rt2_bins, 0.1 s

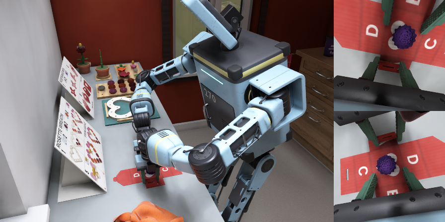R 402 -44 17, 8 57 -81, 99 -14 0, 62. L 427 46 22, 0 -1 -100, -99 14 0, 48. Base. Camera 702 914 860, -33 -81 -49, -92 39 -2

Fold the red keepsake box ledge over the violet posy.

0 128 128 128 128 128 128 111 128 127 132 125 129 127 149 128 128 128
